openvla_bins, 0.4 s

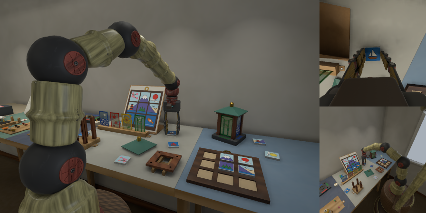R 71 140 958, 2 97 25, 98 3 -21, 51. Base. Camera 1210, -2 -97 -24

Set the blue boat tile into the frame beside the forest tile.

128 128 127 128 128 128 81 128 128 128
